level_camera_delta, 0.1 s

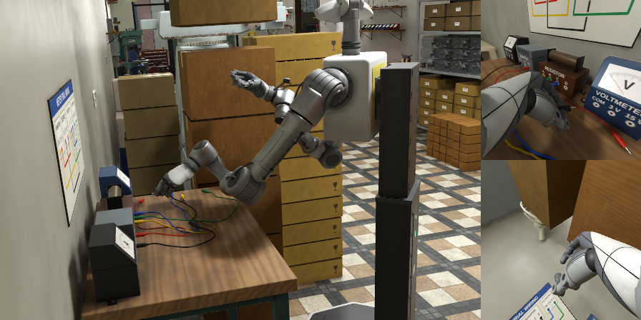R -35 196 1893, -75 -22 -63, -50 -45 74, 12, tips 16 31 122, 18 71 124, 7 47 80, -11 43 71. L -337 591 1714, -63 76 16, 33 8 94, 0, tips 18 -38 122, 19 -61 123, 7 -48 68, -11 -47 61. Base. Camera 656, -2 27 96, 100 6 0

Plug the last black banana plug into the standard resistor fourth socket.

R500500500500500500501t500500500i500500500m500500500r500500501 L499500480497481501499t501490496i502509496m500500500r500501500 B500500500
